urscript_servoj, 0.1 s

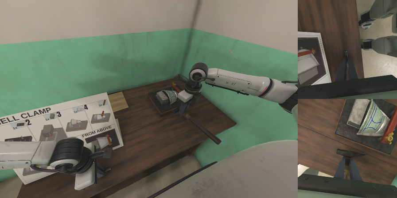R joints 62 70 -66 112 -101 90 25, 413 -351 101, 4 -1 -100, 26 -96 2, 16. L joints 98 31 -128 126 -106 59 8, 310 135 14, 0 1 -100, -100 -1 0, 7. Torso joints 385. Base. Head -22 44. Camera 146 -31 558, 67 -27 -70, -38 -93 0
servoj([1.0820, 1.2253, -1.1587, 1.9621, -1.7706, 1.5648, 0.4337]) # right
rq_move(223) # right
servoj([1.7068, 0.5369, -2.2427, 2.1969, -1.8491, 1.0245, 0.1346]) # left
rq_move(241) # left
set_torso([0.385])
set_base([0.000, 0.000, 0.0000])
set_head([-0.3846, 0.7684])

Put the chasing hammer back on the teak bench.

servoj([1.0414, 1.2456, -1.1590, 1.9558, -1.7623, 1.5491, 0.6421]) # right
rq_move(255) # right
servoj([1.7064, 0.5379, -2.2432, 2.1977, -1.8512, 1.0236, 0.1354]) # left
rq_move(255) # left
set_base([0.000, 0.000, 0.0002])
